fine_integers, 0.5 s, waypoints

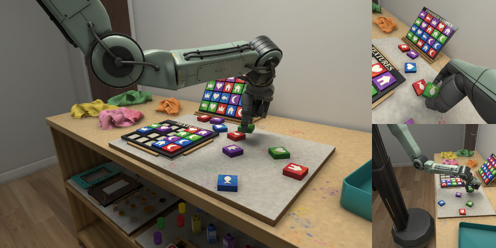R 646 -169 78, -7 17 -98, 96 27 -3, 24, tips 20 26 149, 19 86 149, 8 52 81, -13 50 72. Base. Camera -26 -542 348, 68 65 -33, 68 -73 -5
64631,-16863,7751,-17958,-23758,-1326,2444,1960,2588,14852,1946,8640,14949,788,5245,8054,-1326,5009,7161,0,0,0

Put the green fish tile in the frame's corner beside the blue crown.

58629,-7418,7706,-23369,-18041,-1618,960,1972,2993,14794,1969,8290,14896,783,5240,8099,-1321,4940,7213,1,-1,-1
